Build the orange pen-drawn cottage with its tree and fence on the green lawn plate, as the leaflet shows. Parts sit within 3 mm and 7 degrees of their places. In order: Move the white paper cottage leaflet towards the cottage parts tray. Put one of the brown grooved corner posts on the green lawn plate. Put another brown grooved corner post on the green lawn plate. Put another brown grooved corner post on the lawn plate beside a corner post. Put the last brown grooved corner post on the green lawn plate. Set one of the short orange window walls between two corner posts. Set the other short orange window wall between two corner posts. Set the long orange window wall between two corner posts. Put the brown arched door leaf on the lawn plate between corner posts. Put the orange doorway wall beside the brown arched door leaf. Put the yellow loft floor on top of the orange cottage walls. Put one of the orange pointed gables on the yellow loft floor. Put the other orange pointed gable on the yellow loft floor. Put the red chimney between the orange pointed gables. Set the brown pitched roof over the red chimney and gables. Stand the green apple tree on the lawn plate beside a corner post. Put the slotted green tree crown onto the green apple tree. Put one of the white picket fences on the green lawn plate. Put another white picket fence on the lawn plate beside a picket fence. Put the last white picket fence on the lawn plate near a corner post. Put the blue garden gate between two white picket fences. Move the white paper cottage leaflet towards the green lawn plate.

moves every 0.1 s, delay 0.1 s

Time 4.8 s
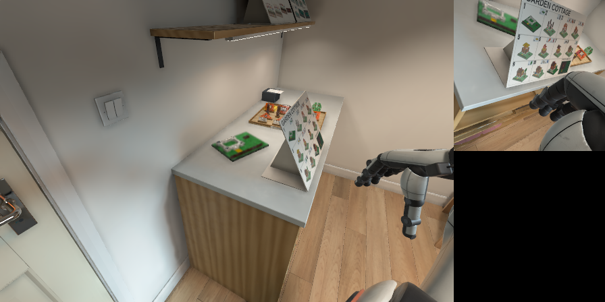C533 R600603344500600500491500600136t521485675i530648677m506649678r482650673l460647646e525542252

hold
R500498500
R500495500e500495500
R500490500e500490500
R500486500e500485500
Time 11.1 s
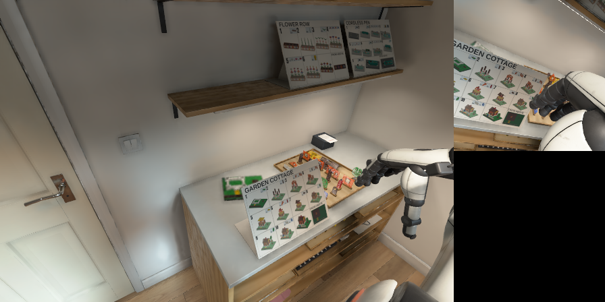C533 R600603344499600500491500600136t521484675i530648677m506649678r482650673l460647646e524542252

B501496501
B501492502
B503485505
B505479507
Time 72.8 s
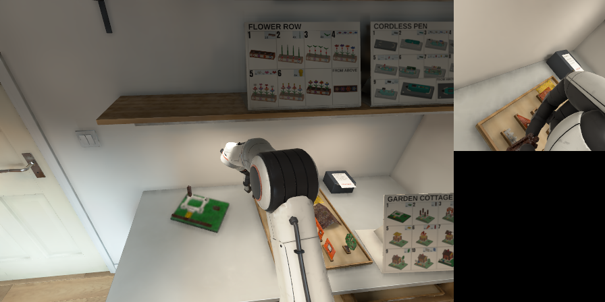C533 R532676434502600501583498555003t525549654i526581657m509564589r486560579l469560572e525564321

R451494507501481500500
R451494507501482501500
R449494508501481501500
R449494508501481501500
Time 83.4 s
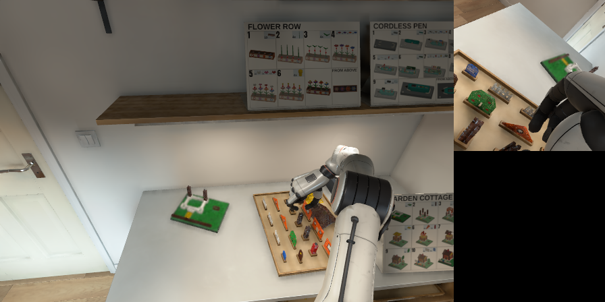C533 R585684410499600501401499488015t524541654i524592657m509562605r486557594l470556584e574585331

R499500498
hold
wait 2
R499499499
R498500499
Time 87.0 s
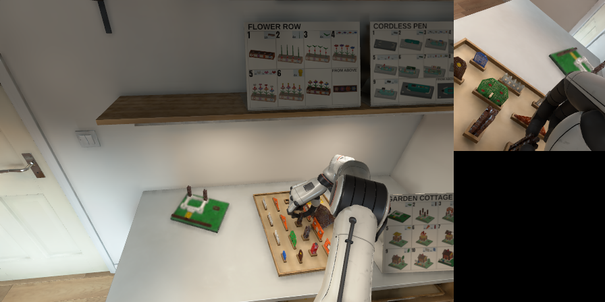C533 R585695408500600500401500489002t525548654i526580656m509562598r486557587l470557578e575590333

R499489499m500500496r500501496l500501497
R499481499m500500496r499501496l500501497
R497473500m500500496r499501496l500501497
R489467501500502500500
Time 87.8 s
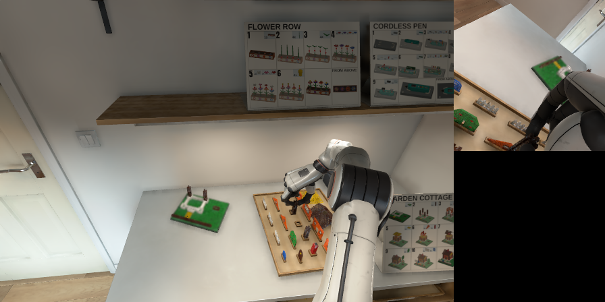C533 R572675411500600500400500493002t525548654i526580657m509564590r486560580l469559572e567577328

R449490509500505501500
R448494509500505501500
R447496508500505501500
R448497508501505501500
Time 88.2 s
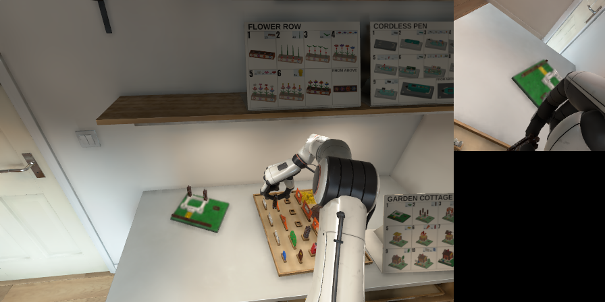C533 R549672415499600499400499501003t525548654i526580657m509564589r485561579l469559572e557572327

R449498509501505501500
R448498509501505501500
R449498509502506501500
R448498509502506501500
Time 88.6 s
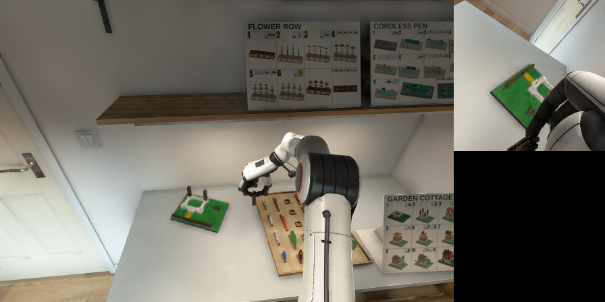C533 R529672419499600499400499508003t525548654i526580657m509564589r485561579l469559572e550570327

R448498509502506502500
R448498509502506502500
R448498509501506501500
R447497509501505501500
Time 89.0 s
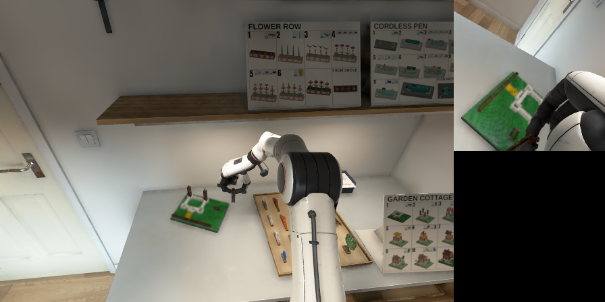C533 R506672423498600499402499517003t525548654i526580657m509564589r485561579l469559572e541569327

R449498509502505501500
R450498509502505501500
R448498509502505502500
R448498510502505502500
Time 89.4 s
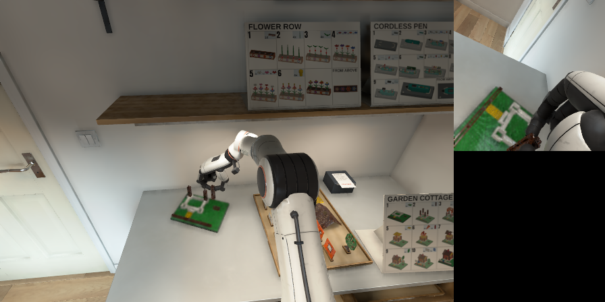C533 R483671427498600499403498525003t525548654i526580657m509564589r485561579l469559572e532571328

R449497510502505501500
R450498509502504501500
R453498508502504501500
R461498507
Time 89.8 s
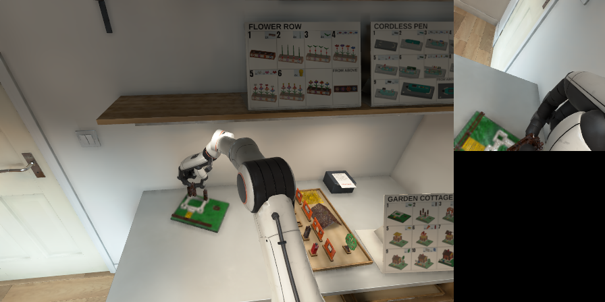C533 R461671432498600500405498531003t525548654i526580657m509564589r485561579l469559572e523575330

R470498506501502501500
R481499504
R489499502502501501500
hold
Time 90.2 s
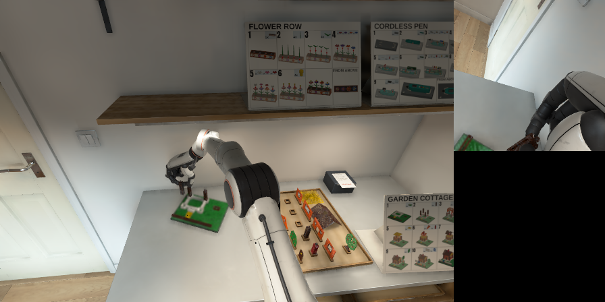C533 R449670434498600501406498534003t525548654i526580657m509564589r485561579l469559572e516581332

R500499500
hold
R501499499500500501500
hold
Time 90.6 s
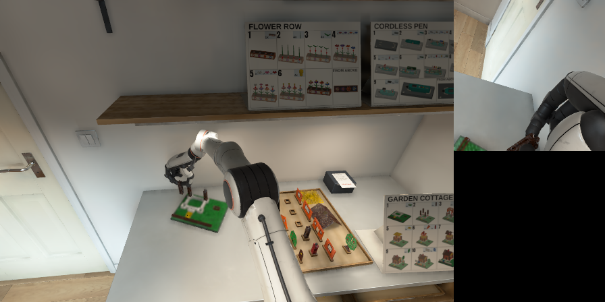C533 R448670434497600501406497534003t525548654i526580657m509564589r485561579l469559572e516580332

hold
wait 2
R502498500
R503498500
hold
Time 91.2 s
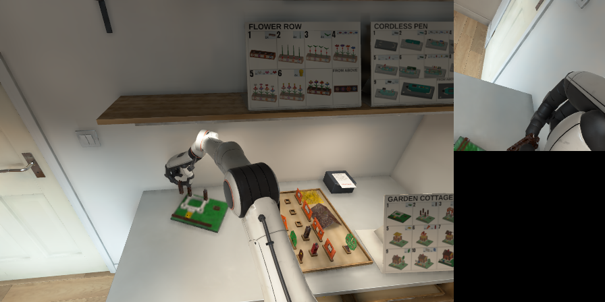C533 R448670434497600501406496534003t525548654i526580657m509564589r485561579l469559572e516580332

hold
hold
R502503498
R503509497t500507498
R503518496
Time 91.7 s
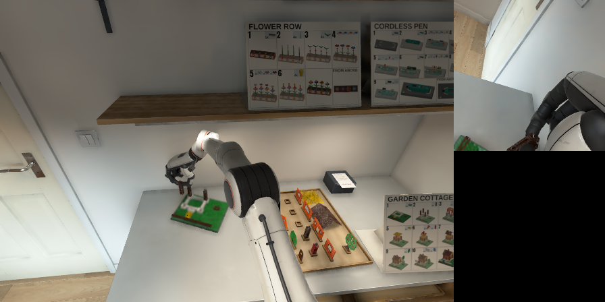C533 R449672434497600501406497534003t525548654i526580657m509564589r485561579l469559572e516580332

R503524497500500501500
R502528498
R502527499
R501519499
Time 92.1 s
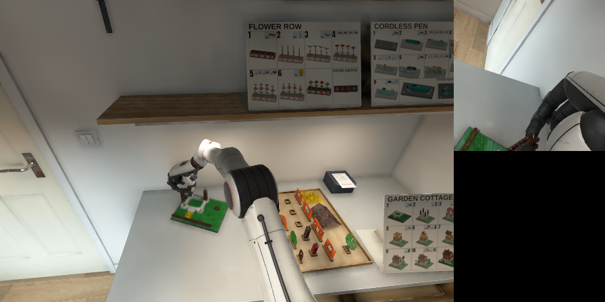C533 R450683433496600501406496534003t524548654i526580657m509564589r485561579l469559572e516583334

R501512498
R501504499
hold
hold
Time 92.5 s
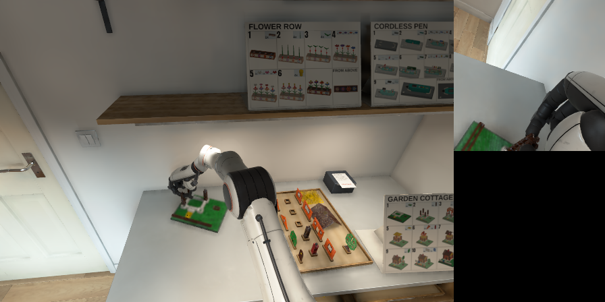C533 R450688433496600501406496534003t524548654i526580657m509564589r485561579l469559572e515585335

hold
R501499499
R500500499
R500501499
R500501499
R500500500500499500500
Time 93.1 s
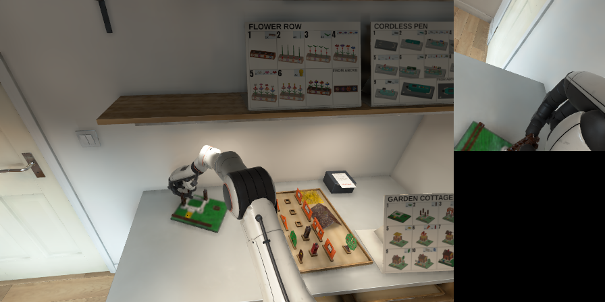C533 R449688433496600501406496534003t524548654i526580657m509564589r485561579l469559572e515586335

R500500500
R500501500
R500501500
R500501500
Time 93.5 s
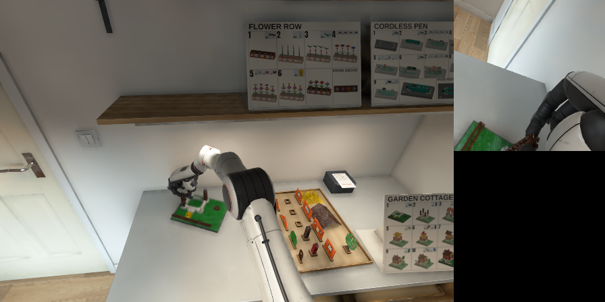C533 R449689434496600501406496533003t524548654i526580657m509564589r485561579l469559572e515587336

R500501500
R501501500
R502502499
R502504498
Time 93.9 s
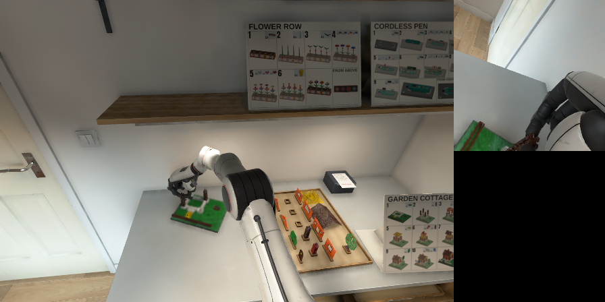C533 R449690434496600501406496533003t524548654i526580657m509564589r485561579l469559572e515588336

R501504498
R501504499
R501504499
R501503499
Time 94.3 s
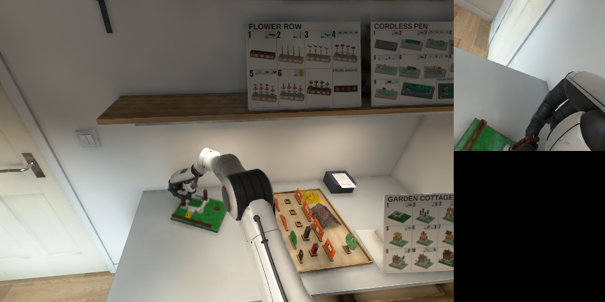C533 R449693434496600501406496533003t524548655i526580657m509564589r485561579l469559572e515589337

hold
Rt502507497
hold
hold
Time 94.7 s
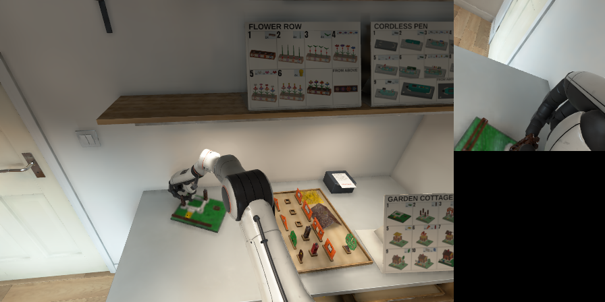C533 R449693434496600501406496533003t524548654i526580657m509564589r485561579l469559572e515589337

Rt501504499i501496498
Rt499500500i500499500
Rt499499500i500501500
Rt500498500i500502500
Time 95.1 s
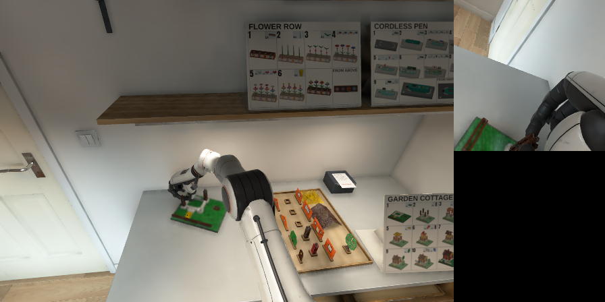C533 R449693434496600501406496533004t524547655i526581657m509564589r485561579l469559572e515589337

Rt500498500
Rt500497500i499503500
Rt500493500i499509500m500498506r500498505l501498505
Rt500495500m500497510
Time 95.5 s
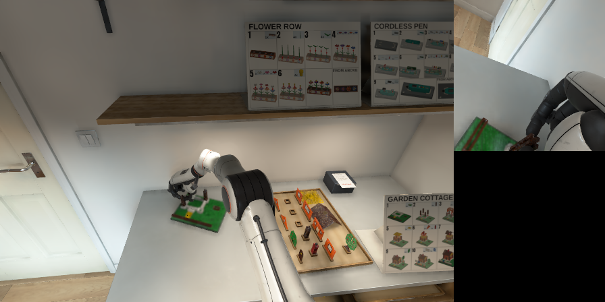C533 R449693434496600501406496533007t524545655i526583657m509564589r485561579l469559572e515589337

Rt500498500m500497511r500498509l501497508
Rm500500509r500498507l500499505
Rm500501506r500500505l500500504
Rr500500503l501500502
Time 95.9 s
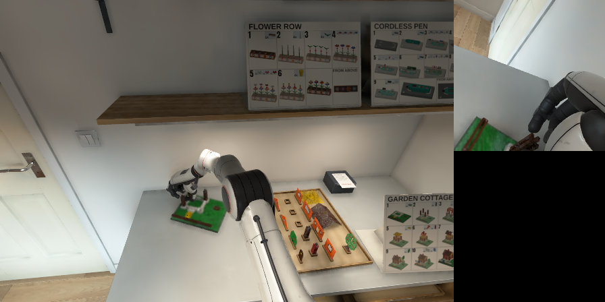C533 R449693434496600501406496533014t524541655i525592657m509561602r486558590l469556581e515589337

R501496499m500500502r500500503l501499503
R501493499l501500502
R501486499r500499502l501500502
R501479499
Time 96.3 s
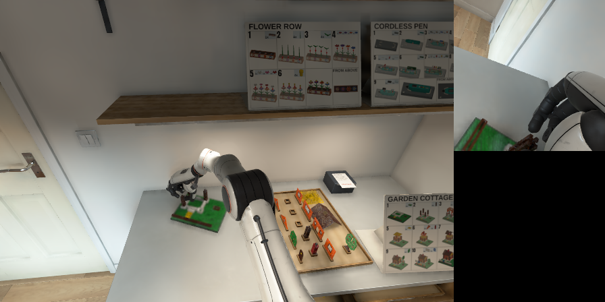C533 R449692434496600501406496533014t524541655i525592657m509562605r486558593l470556584e515587336

R505476498
R512481496
R522487493499499500500
R532492490499498500500
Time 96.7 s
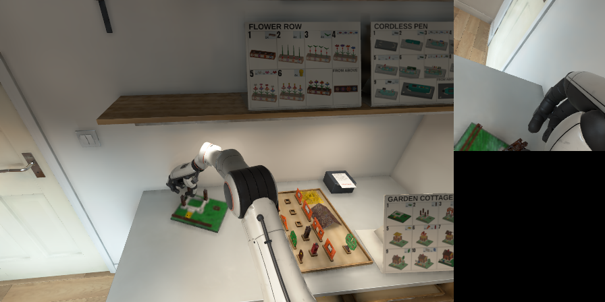C533 R451684433496600502406496533014t524541655i525592657m509562605r486557594l470556584e517583334

R541496487500497500500
R547499485500496499500
R550500484499495499500
R550500484498495499500
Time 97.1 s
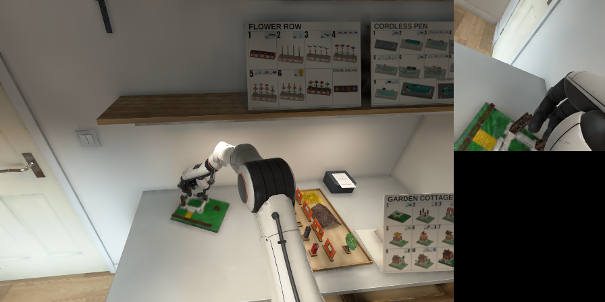C533 R470682427496600502404496528014t524541655i525592657m509562605r486557594l470556584e526574330

R552500484498495499500
R551500484499495499500
R551501484499494499500
R551501483499494499500
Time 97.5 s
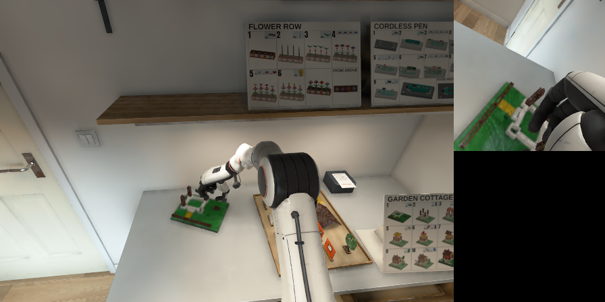C533 R492682421496600502402496521014t524541655i525592657m509562605r486557594l470556584e536569327

R551501484498494498500
R551500484498494498500
R551501484499494499500
R550500484499495499500
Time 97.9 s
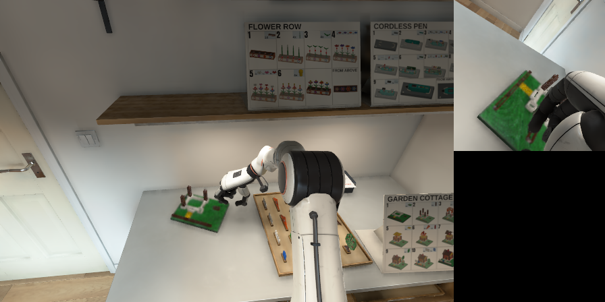C533 R513683414497600501401497512014t524541655i525592657m509562605r486557594l470556584e545567325

R551501484498494498500
R550501484498494498500
R550501484498494499500
R551501484499494499500
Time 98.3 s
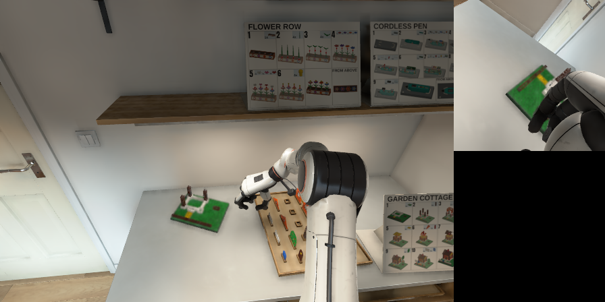C533 R532683408498600501400498505014t524541655i525592657m509562605r486557594l470556584e551566323

R550501485499495498500
R551501484498495498500
R550501484498495499500
R549501484499495499500
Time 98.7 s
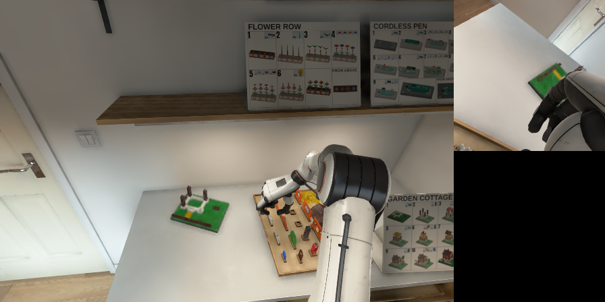C533 R554683401498600501400498497014t524541655i525592657m509562605r486557594l470556584e560567322

R549501484499496498500
R548501485499496498500
R541501487499497499500
R533501490499498499500
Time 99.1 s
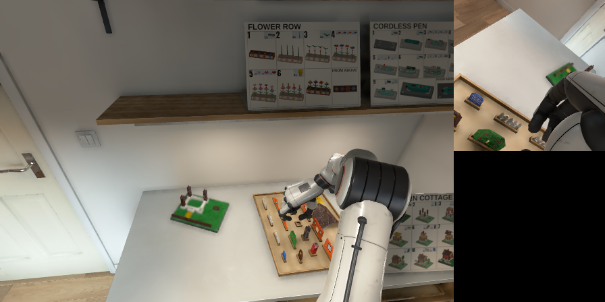C533 R578684394499600501401499490014t524541655i525592657m509562605r486557594l470556584e571571321

R524500492499498498500
R515500495
R507500497499499499500
R503500498
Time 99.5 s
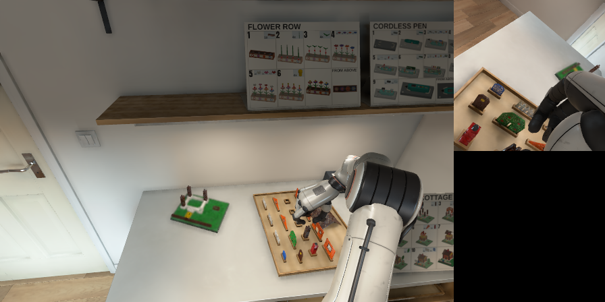C533 R587684392499600501401499488014t524541655i525592657m509562605r486557594l470556584e573572321

hold
hold
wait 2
R499499499
R498499499
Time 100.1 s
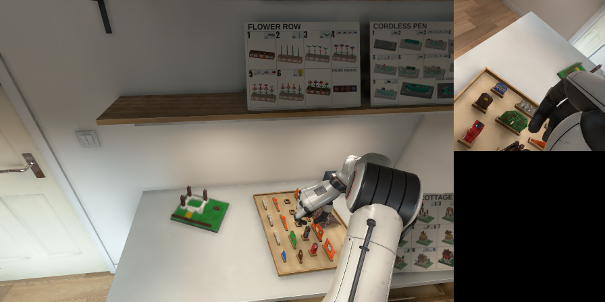C533 R588684391500600500401500488014t524541655i525592657m509562605r486557594l470556584e574573321

R497499499
hold
hold
hold
R500502499
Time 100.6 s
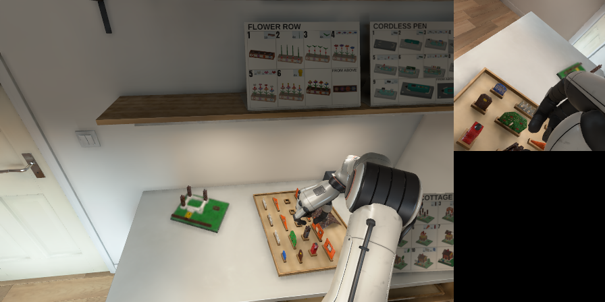C533 R587684391500600500401500488014t524541655i525592657m509562605r486557594l470556584e573573321

R500505499
R500511499500501500500
R500515499
R500517498
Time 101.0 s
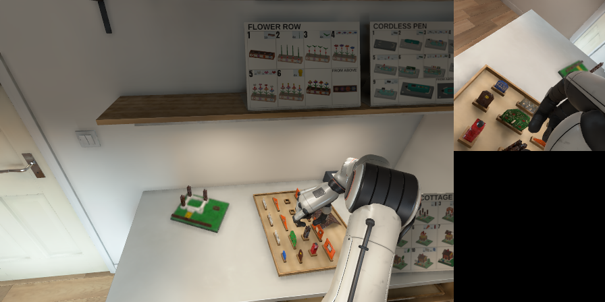C533 R587688391500600499401500488014t524541655i525592657m509562605r486557594l470556584e574574322

R500516499
R499512499
R499507499
hold
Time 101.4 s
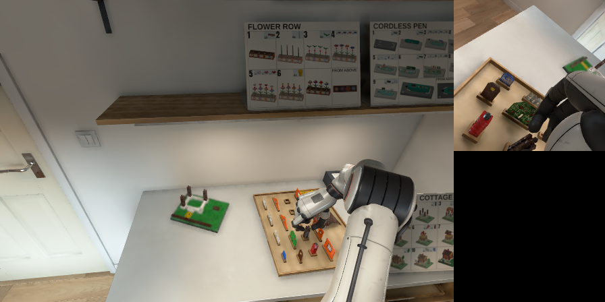C533 R587695391500600499401500488014t524541655i525592657m509562605r486557594l470556584e575577324

R500500499
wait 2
Rt500503500i500497500
Rt500505500i500494500
hold
